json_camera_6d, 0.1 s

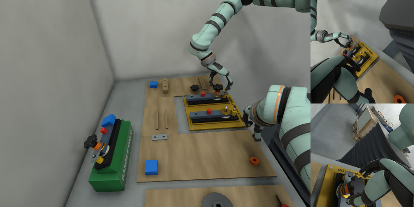R 284 -78 735, 11 79 60, 81 27 -52, 57, tips 13 4 104, 20 74 105, 5 74 105. L 288 83 505, 12 79 60, -2 61 -79, 30, tips 13 -10 91, 13 -69 91, 5 -36 62. Base. Camera 501, -11 -79 -60
{"right": {"position": [0.284, -0.078, 0.735], "rotation": [0.574, -0.542, 0.614, 0.811, 0.273, -0.517], "gripper": 0.057, "thumb": [0.013, 0.004, 0.104], "index": [0.020, 0.074, 0.105], "middle": [0.005, 0.074, 0.105]}, "left": {"position": [0.288, 0.083, 0.505], "rotation": [0.992, -0.082, -0.094, -0.024, 0.611, -0.792], "gripper": 0.030, "thumb": [0.013, -0.010, 0.091], "index": [0.013, -0.069, 0.091], "middle": [0.005, -0.036, 0.062]}, "base": [0.000, 0.000, 0.000]}

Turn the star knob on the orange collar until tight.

{"right": {"position": [0.284, -0.079, 0.738], "rotation": [0.133, -0.616, 0.776, 0.984, -0.009, -0.176], "gripper": 0.057, "thumb": [0.013, 0.004, 0.104], "index": [0.020, 0.074, 0.105], "middle": [0.005, 0.074, 0.105]}, "left": {"position": [0.288, 0.082, 0.505], "rotation": [0.992, -0.082, -0.094, -0.024, 0.611, -0.791], "gripper": 0.030, "thumb": [0.012, -0.010, 0.091], "index": [0.013, -0.069, 0.091], "middle": [0.005, -0.036, 0.062]}, "base": [0.000, 0.000, 0.000]}
